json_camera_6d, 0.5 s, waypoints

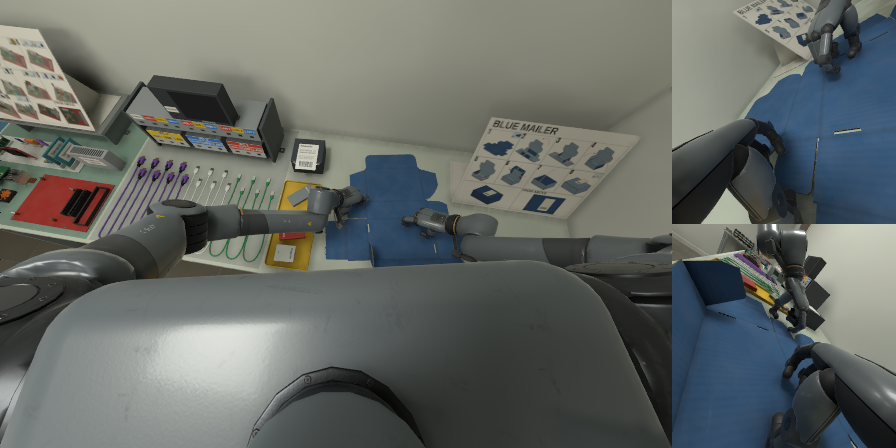R 282 17 811, -16 28 95, -80 -60 4, 29, tips 17 15 108, 27 77 109, 6 44 75, -13 40 67. L 61 -60 844, 6 31 95, -79 60 -14, 29, tips 17 -15 108, 27 -77 109, 6 -44 75, -13 -40 67. Base. Head -3 69. Camera 1568, 0 -37 -93
{"right": {"position": [0.282, 0.017, 0.811], "rotation": [-0.577, 0.752, -0.319, -0.800, -0.598, 0.038], "gripper": 0.029, "thumb": [0.017, 0.015, 0.108], "index": [0.027, 0.077, 0.109], "middle": [0.006, 0.044, 0.075], "ring": [-0.013, 0.040, 0.067]}, "left": {"position": [0.061, -0.060, 0.844], "rotation": [0.612, 0.738, -0.285, -0.788, 0.598, -0.143], "gripper": 0.029, "thumb": [0.017, -0.015, 0.108], "index": [0.027, -0.077, 0.109], "middle": [0.006, -0.044, 0.075], "ring": [-0.013, -0.040, 0.067]}, "base": [0.000, 0.000, 0.000], "head": [-0.051, 1.199]}

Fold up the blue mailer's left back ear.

{"right": {"position": [0.282, 0.022, 0.825], "rotation": [-0.575, 0.752, -0.323, -0.797, -0.605, 0.012], "gripper": 0.033, "thumb": [0.014, 0.011, 0.111], "index": [0.026, 0.077, 0.108], "middle": [0.006, 0.044, 0.074], "ring": [-0.013, 0.040, 0.067]}, "left": {"position": [0.102, -0.079, 0.807], "rotation": [0.612, 0.737, -0.288, -0.788, 0.598, -0.145], "gripper": 0.028, "thumb": [0.018, -0.016, 0.107], "index": [0.027, -0.077, 0.108], "middle": [0.006, -0.044, 0.074], "ring": [-0.013, -0.040, 0.066]}, "base": [0.000, 0.000, 0.001], "head": [-0.052, 1.199]}
